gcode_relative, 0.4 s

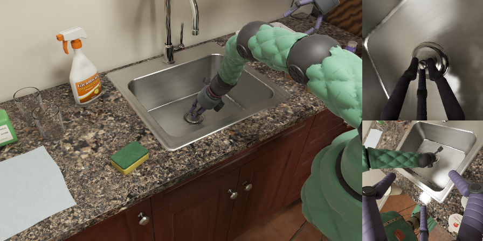R 526 -97 1178, 38 63 -68, 86 -52 -1, 102. L 712 130 769, 43 26 -87, 7 -96 -25, 21. Camera -113 714 1615, 64 -40 -66, -53 -85 0

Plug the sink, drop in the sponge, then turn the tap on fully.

T1 G91 G1 X-0.3 Y0.1 Z0.2
T2 G91 G1 X0.0 Y0.0 Z-0.7 A0.0 B0.0 C0.0 S33.9
